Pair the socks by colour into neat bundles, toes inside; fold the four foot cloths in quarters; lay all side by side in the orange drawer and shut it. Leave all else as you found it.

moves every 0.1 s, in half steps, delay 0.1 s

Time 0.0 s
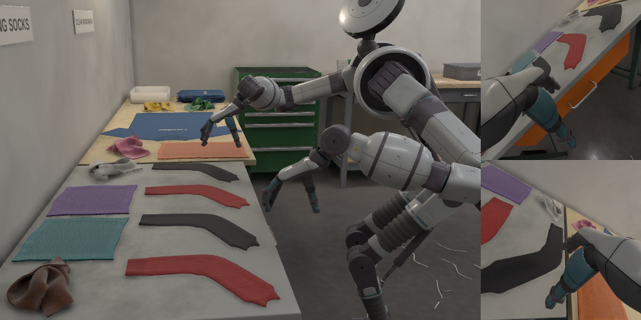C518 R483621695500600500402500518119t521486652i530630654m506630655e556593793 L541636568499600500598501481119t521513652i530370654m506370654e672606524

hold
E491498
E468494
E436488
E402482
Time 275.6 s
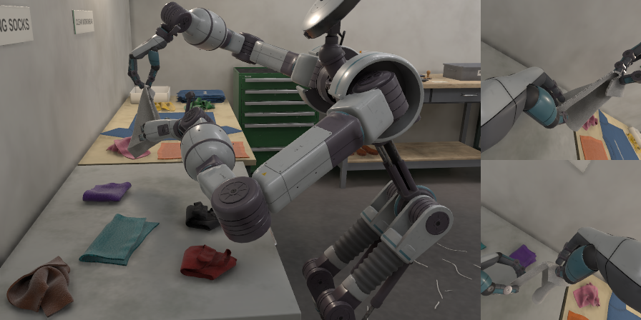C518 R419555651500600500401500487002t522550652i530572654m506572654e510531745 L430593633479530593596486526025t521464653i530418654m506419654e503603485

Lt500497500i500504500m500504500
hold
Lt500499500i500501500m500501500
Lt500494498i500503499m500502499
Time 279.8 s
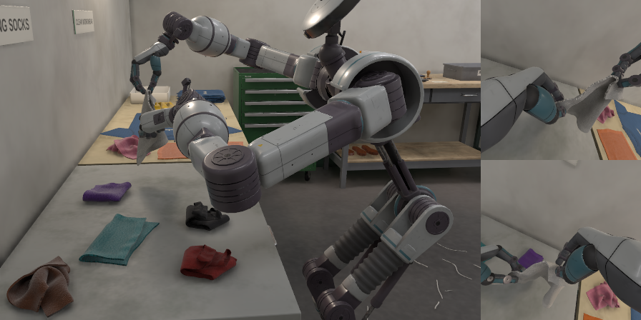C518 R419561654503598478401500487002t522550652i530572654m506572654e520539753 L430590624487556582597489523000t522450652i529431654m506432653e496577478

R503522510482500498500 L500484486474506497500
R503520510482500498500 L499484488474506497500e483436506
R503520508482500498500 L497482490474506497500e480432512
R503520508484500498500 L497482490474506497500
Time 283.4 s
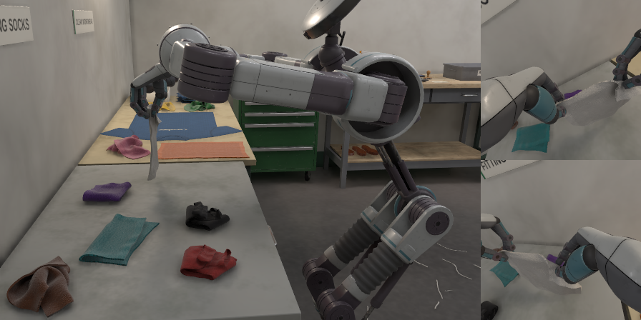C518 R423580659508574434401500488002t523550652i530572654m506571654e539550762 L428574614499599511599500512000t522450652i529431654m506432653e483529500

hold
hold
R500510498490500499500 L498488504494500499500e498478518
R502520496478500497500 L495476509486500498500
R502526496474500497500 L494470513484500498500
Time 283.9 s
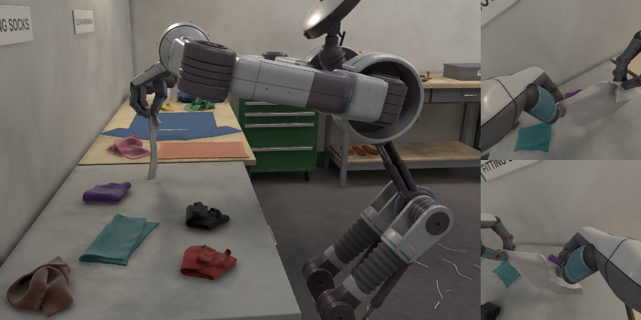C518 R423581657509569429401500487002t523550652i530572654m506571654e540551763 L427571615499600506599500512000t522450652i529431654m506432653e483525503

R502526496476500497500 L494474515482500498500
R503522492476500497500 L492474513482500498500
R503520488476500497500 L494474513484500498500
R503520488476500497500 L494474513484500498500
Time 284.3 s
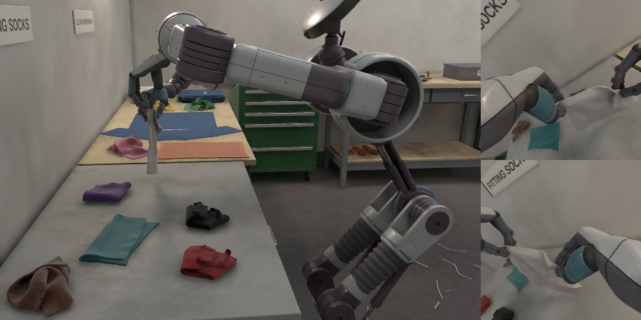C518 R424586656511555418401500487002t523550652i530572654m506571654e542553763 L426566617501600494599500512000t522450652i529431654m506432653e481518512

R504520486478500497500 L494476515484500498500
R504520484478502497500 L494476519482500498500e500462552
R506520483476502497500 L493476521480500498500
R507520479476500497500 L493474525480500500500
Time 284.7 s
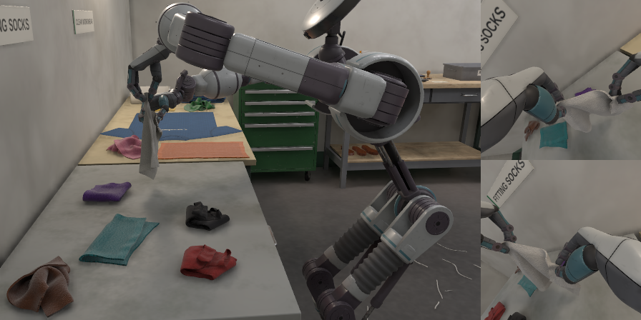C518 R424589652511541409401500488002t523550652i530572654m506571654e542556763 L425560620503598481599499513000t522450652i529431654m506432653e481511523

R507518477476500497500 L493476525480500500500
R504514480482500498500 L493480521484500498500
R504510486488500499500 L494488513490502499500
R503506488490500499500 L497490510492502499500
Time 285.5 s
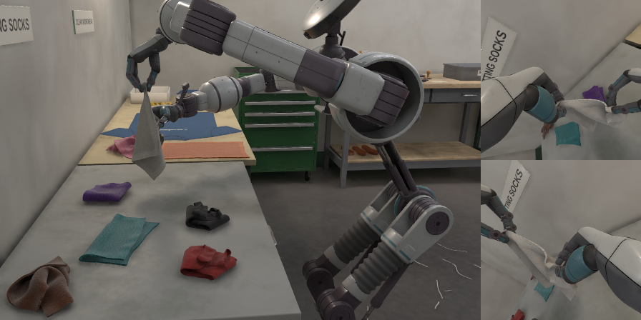C518 R426593645512522403401500487002t523550652i530572654m506571654e540566762 L423554626505593464599499512000t522450652i529431654m506432653e481505539

R500502496496500500500e506524499
Rt500508497e504520498
R500502500t499503499i500495499m500498499 L500500500
R500500502t499494501i500501500m500503500
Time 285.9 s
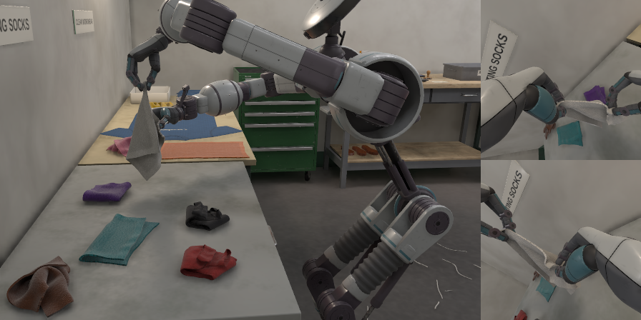C518 R426593645512521403401500487002t523549652i530572654m506571654e541570761 L423554627504593463599500512000t522450652i529431654m506432653e481505540

Rt499491501i500505500m500505500e504506500
R500500502t499490501m500506500
Rt499494501m500503501
hold
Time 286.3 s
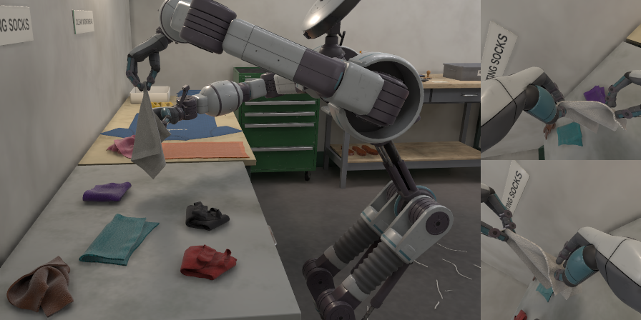C518 R426593645512521403401500487017t521539653i530576654m506577654e541571761 L423554627504593463599500512000t522450652i529431654m506432653e481505540

R500500500
Rt500497500i500503500m500503500
R500500502t500496500i500505501m500504500
R500500504t500498500i500502501m500502500e506508501
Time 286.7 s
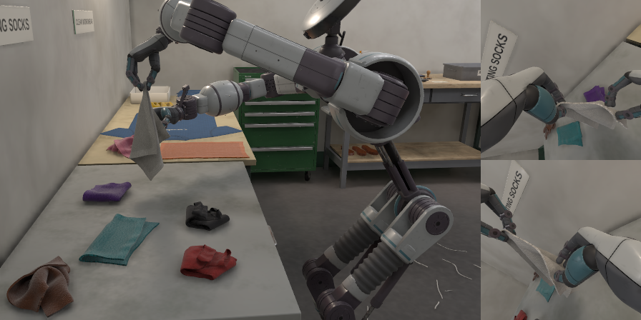C518 R426593645512521403401500487022t521537653i530579655m506579655e541571761 L423554627504593463599500512000t522450652i529431654m506432653e481505540

R500500504t500497500i500504500m500504500e504514498
R500500504i500501500m500502500e506508501
R500498504t500495500i500505500m500505500e504506500
R500498504t501499500i500501500m500501500e504506500
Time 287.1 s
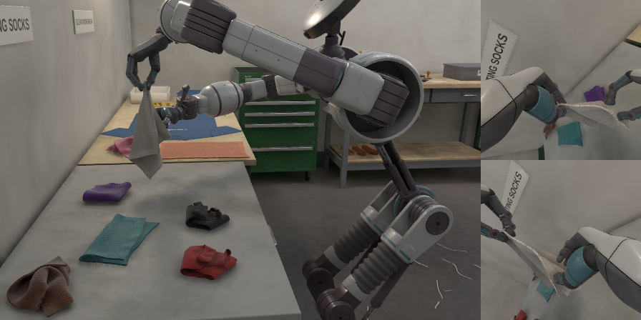C518 R426593647512521403401500488029t521533653i530582655m506583655e542572761 L423554627504593463599500512000t522450652i529431654m506432653e481505540

R500500504t501496500i500504500m500503500e504506500
R499498506t500499500i500501500m500501500e504504500
R499498506t500496500i500504500m500504500e504504500
R499498508t500499500i500501500m500501500e506506501
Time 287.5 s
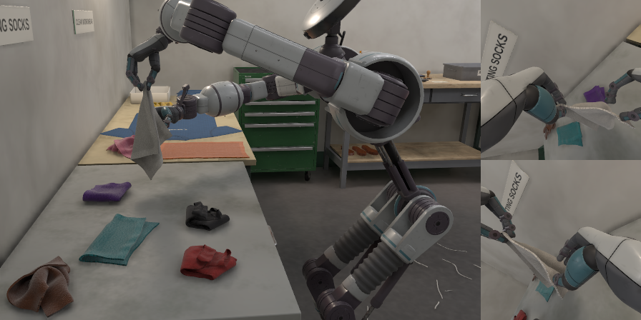C518 R426592648512521403401500487035t521531653i530585655m506585655e543574761 L423554627504593463599500512000t522450652i529431654m506432653e481505540

R498498514t500496500i500504500m500504500e506506501
R495496522t500499500i500501500m500501500e508508501
R496494530t500496500i500504500m500504500e514504504
R495490538t500499500i500501500m500501500e516504504
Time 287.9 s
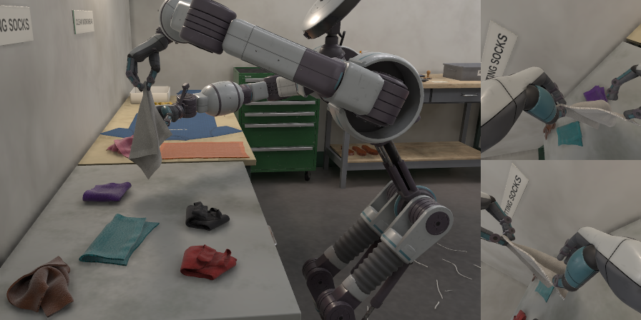C518 R425592652512521403401500488040t521528653i530589655m506588655e545575762 L423554627504593463599500512000t522450652i529431654m506432653e481505540

R494488546t500495500i500504500m500504500e516504504
R494490552t500499500i500501500m500501500e518506504
R493488556t500496500i500504500m500504500e518510502
R493488560t500493500i500506500m500506500e516518500
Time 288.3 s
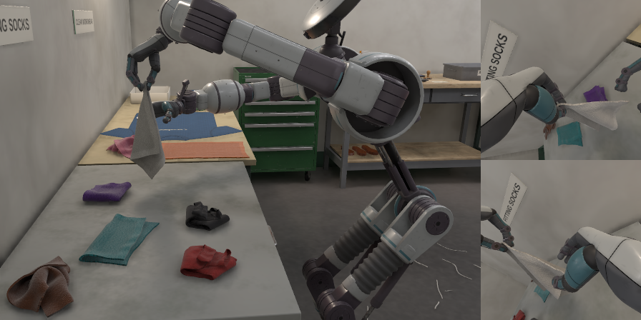C518 R424589663512521403401500488046t521525653i530592655m506592655e549576762 L423554627504593463599500512000t522450652i529431654m506432653e481505540

R493488562i500506500m500507500e518520500
R494490552e510522497
R497492526
hold
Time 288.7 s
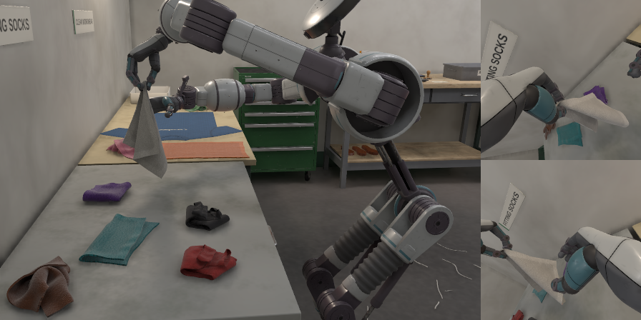C518 R423587673512521403401500488059t521518653i530597655m506598655e551579762 L423554627504593463599500512000t522450652i529431654m506432653e481505540

hold
R498500500
hold
hold
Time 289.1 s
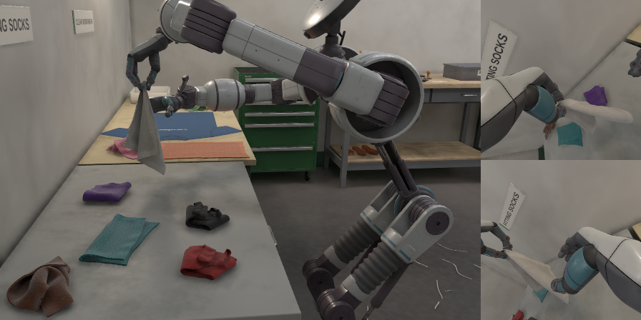C518 R423587673512521403401500487059t521518653i530597655m506599655e551580762 L423554627504593463599500512000t522450652i529431654m506432653e481505540

hold
hold
hold
hold
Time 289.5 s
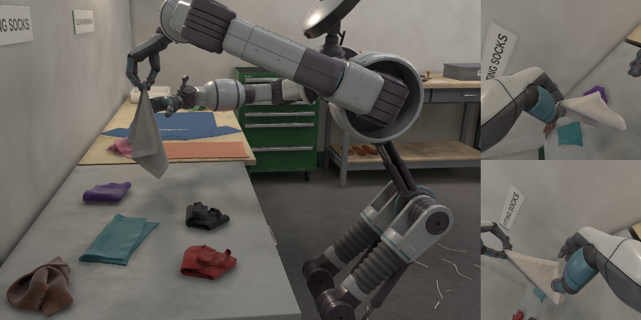C518 R423587673512521403401500487059t521518653i530597655m506599655e551580762 L423554627504593463599500512000t522450652i529431654m506432653e481505540

hold
hold
hold
hold
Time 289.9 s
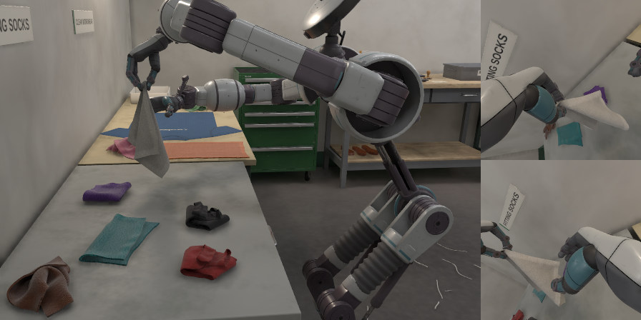C518 R423587673512521403401500487059t521518653i530597655m506599655e551580762 L423554627504593463599500512000t522450652i529431654m506432653e481505540

hold
hold
hold
hold
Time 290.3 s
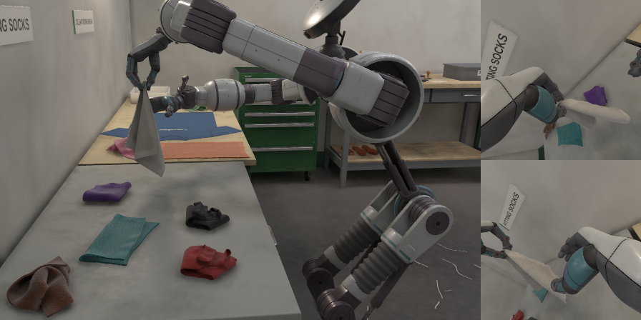C518 R423587673512521403401500487059t521518653i530597655m506599655e551580762 L423554627504593463599500512000t522450652i529431654m506432653e481505540

hold
hold
hold
hold
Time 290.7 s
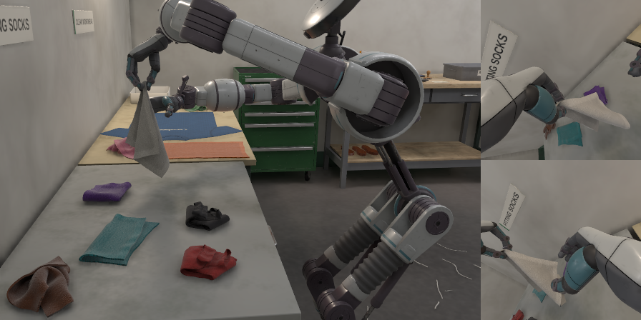C518 R423587673512521403401500487059t521518653i530597655m506599655e551580762 L423554627504593463599500512000t522450652i529431654m506432653e481505540

hold
hold
hold
hold
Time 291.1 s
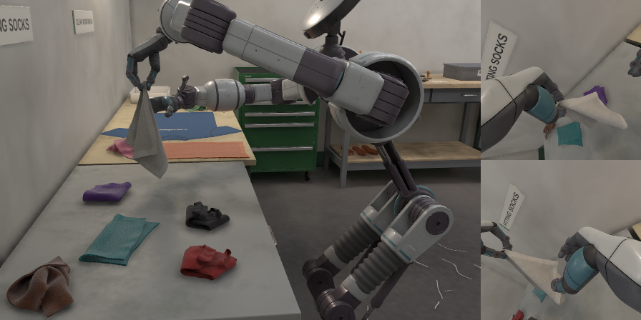C518 R423587673512521403401500487059t521518653i530597655m506599655e551580762 L423554627504593463599500512000t522450652i529431654m506432653e481505540

hold
hold
hold
hold
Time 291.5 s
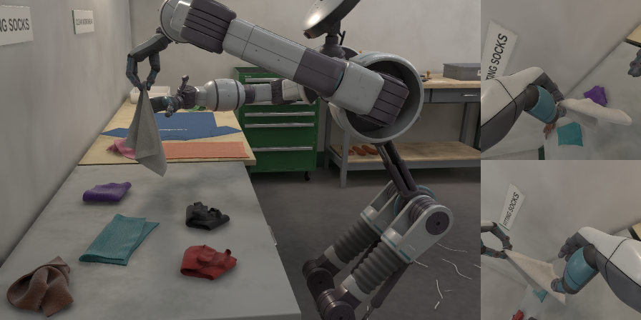C518 R423587673512521403401500487059t521518653i530597655m506599655e551580762 L423554627504593463599500512000t522450652i529431654m506432653e481505540

hold
hold
hold
hold
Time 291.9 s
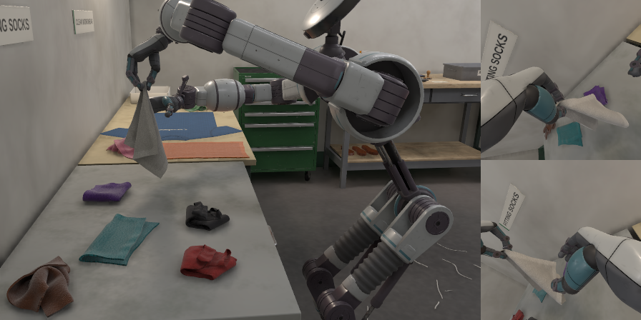C518 R423587673512521403401500487059t521518653i530597655m506599655e551580762 L423554627504593463599500512000t522450652i529431654m506432653e481505540

hold
hold
hold
hold
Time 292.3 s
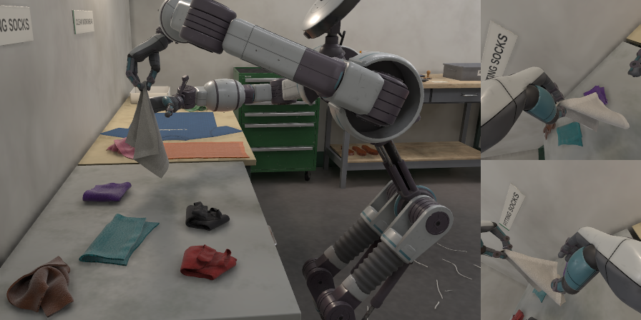C518 R423587673512521403401500487059t521518653i530597655m506599655e551580762 L423554627504593463599500512000t522450652i529431654m506432653e481505540

hold
hold
hold
hold
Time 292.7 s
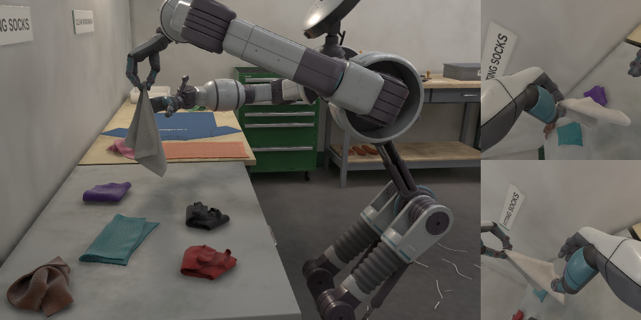C518 R423587673512521403401500487059t521518653i530597655m506599655e551580762 L423554627504593463599500512000t522450652i529431654m506432653e481505540

hold
hold
hold
hold
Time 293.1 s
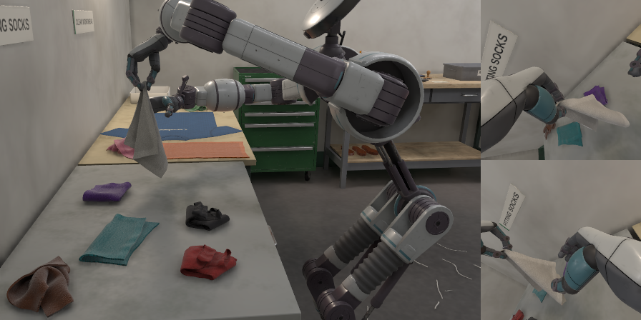C518 R423587673512521403401500487059t521518653i530597655m506599655e551580762 L423554627504593463599500512000t522450652i529431654m506432653e481505540

hold
hold
hold
hold
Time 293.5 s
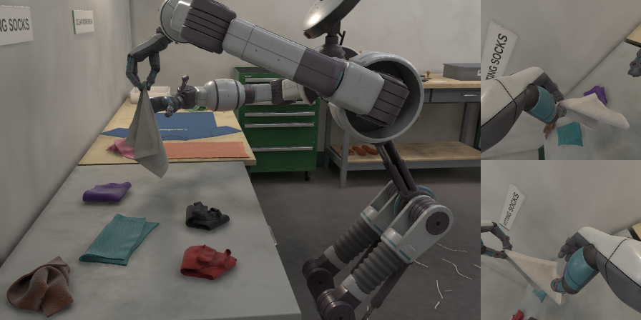C518 R423587673512521403401500487059t521518653i530597655m506599655e551580762 L423554627504593463599500512000t522450652i529431654m506432653e481505540

hold
hold
hold
hold
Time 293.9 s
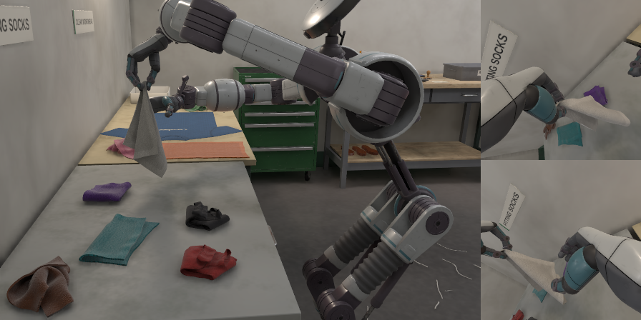C518 R423587673512521403401500487059t521518653i530597655m506599655e551580762 L423554627504593463599500512000t522450652i529431654m506432653e481505540

hold
hold
hold
hold
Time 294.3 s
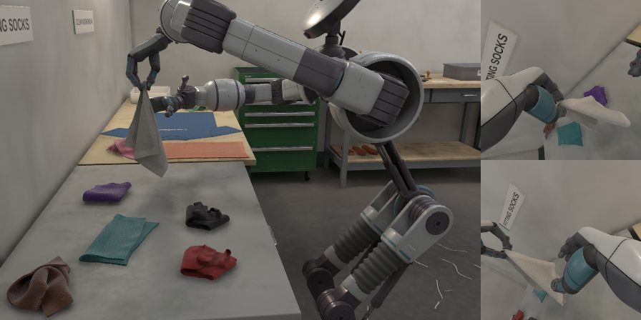C518 R423587673512521403401500487059t521518653i530597655m506599655e551580762 L423554627504593463599500512000t522450652i529431654m506432653e481505540

hold
hold
hold
hold
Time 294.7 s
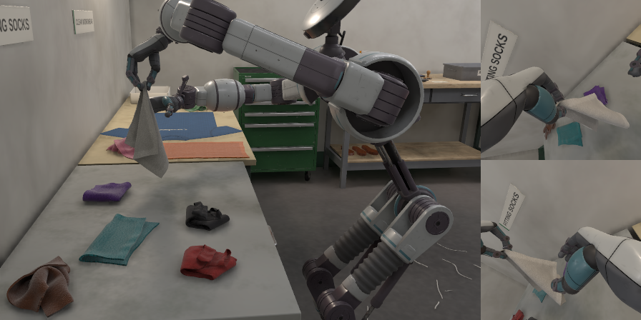C518 R423587673512521403401500487059t521518653i530597655m506599655e551580762 L423554627504593463599500512000t522450652i529431654m506432653e481505540

hold
hold
R497500496504500498500 L502500500500510500500
R493500491509500495500m500499500e490496499 L502500500500520498500
R492498487509500495500e486494498 L502500498500522498500
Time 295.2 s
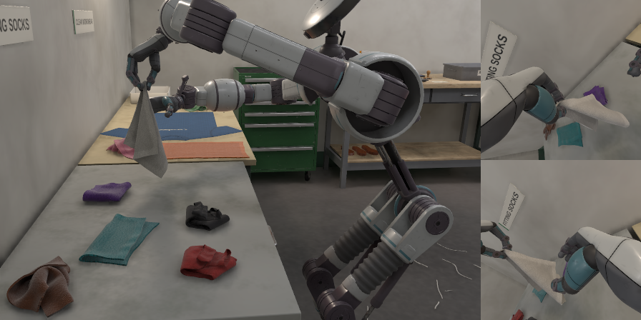C518 R422587673513523403401501487059t521518653i530597655m506598655e550579762 L423554627503593463600500507000t522450652i529431654m506432653e481505538

R492500487509500495500t501501500i499500500 L500500498500522500500
R491498489509500495500 L500500500500524500500
R491498489509500495500t500501500i500499500m500499500 L502500500500524500500e503498472
R491500489509500495500 L502500498502522500500
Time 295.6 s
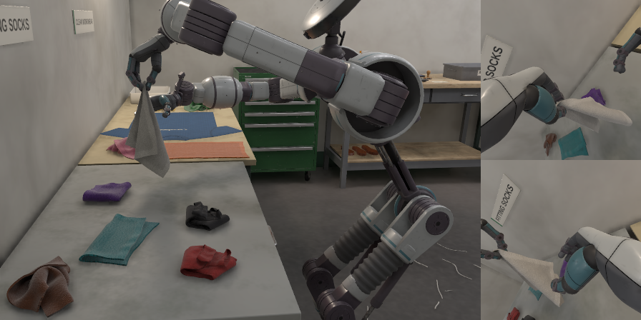C518 R420587670514528405401506488059t521519653i530597655m506598655e547577761 L423554627496593462599500490000t522450652i529431654m506432652e482505533

R491500489511500495500 L502498498502522500500
R491500489511500495500t500501500 L502500500500524500500
R489498489509498495500i500499500m500499500 L500500498500524500500
R491500489509498493500 L500502500502522498500
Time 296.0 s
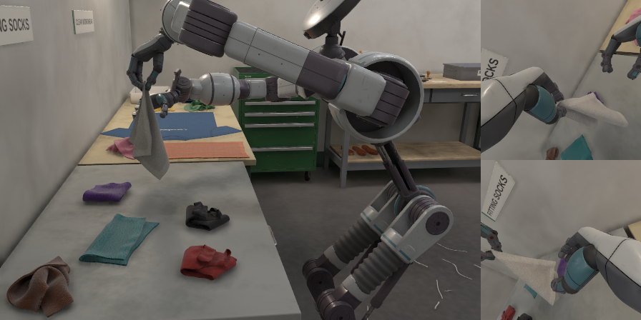C518 R419588668515534407401511488057t521519653i530597655m506597655e543577760 L423554627489592463596500473000t522450652i529431654m506432652e482507527

R491500489509500493500t500501500 L500500500502522498500
R491500491511500495500 L502500498500524500500
R489498491511500495500t500501500i500499500m500499500 L504500498500524500500e503506472
R489498489509498495500 L502500498500522500500
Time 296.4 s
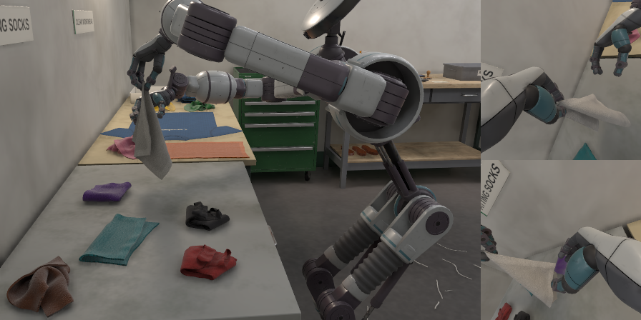C518 R417588665518540410402516488056t521520653i530596655m506596655e539577759 L423554627483593466590500456000t522450652i529430654m506432652e482509521

R489498489509498495500t500501500 L500500498500522500500
R491502489509498495500 L500502500502524498500
R491500489509498495500t500501500i500499500m500499500 L500500498502524498500
R492500487509498495500 L500500498500522500500
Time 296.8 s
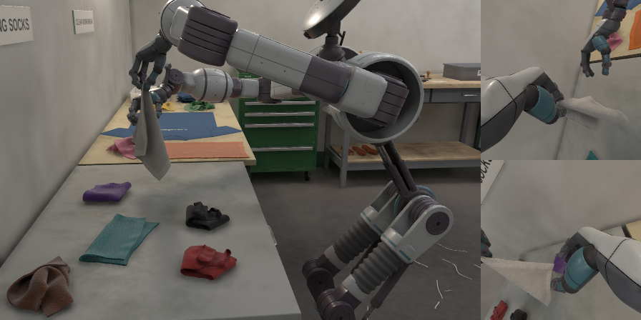C518 R415588663520544413403521488054t521521653i530595655m506595655e534578757 L423554627478593470581500441000t522450652i529430654m506432652e483512515

R492498487511498495500t500501500 L502500498500522500500e503510476
R491500489511498495500 L502500500500524500500
R489500489509498495500t500501500i500499500m500499500 L500500498502524500500
R489500489509498495500 L500502498502522498500
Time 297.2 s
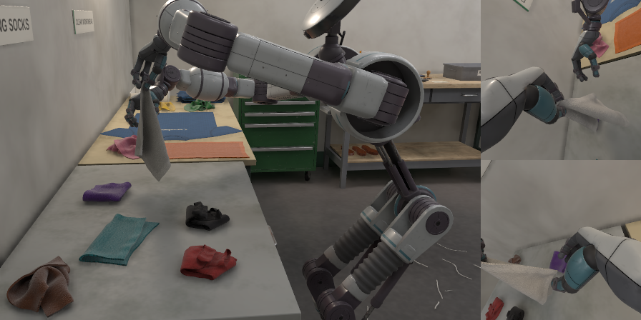C518 R413588661524550416404525488053t522521653i530594655m506594655e529578754 L423554627473592473569500428000t522450652i529430654m506432652e483514510

R489500489509498495500t500501500 L500500498500522498500
R491498489509498495500 L500500498500524500500
R491498489509498495500 L500500498500522500500e504508480
R495500493 L500500498500512500500
